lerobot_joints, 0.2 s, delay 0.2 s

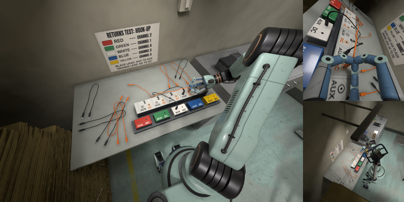R joints 50 41 97 52 90 -71, 377 -192 974, 24 86 -46, 97 -21 11, 0, tips 0 -7 134, 8 4 132, -3 6 133. Torso joints 268. Base. Camera 39 188 1503, 51 -17 -85, -31 -95 0
{"j1.pos": 49.8, "j2.pos": 41.0, "j3.pos": 97.2, "j4.pos": 51.7, "j5.pos": 89.8, "j6.pos": -70.6, "grip.pos": 0, "thumb_x.pos": 0.0, "thumb_y.pos": -7.0, "thumb_z.pos": 134.2, "index_x.pos": 7.7, "index_y.pos": 4.2, "index_z.pos": 132.1, "middle_x.pos": -2.9, "middle_y.pos": 5.9, "middle_z.pos": 132.9, "t1.pos": 268.3, "forward.pos": 0.0, "left.pos": 0.0, "turn_left.pos": 0.0}

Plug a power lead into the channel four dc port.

{"j1.pos": 49.7, "j2.pos": 41.2, "j3.pos": 97.1, "j4.pos": 51.6, "j5.pos": 89.0, "j6.pos": -70.8, "grip.pos": 5, "thumb_x.pos": 0.0, "thumb_y.pos": 9.6, "thumb_z.pos": 120.1, "index_x.pos": -9.3, "index_y.pos": -5.2, "index_z.pos": 116.1, "middle_x.pos": 14.6, "middle_y.pos": -8.6, "middle_z.pos": 114.3, "t1.pos": 268.2, "forward.pos": -0.1, "left.pos": 0.1, "turn_left.pos": 0.0}
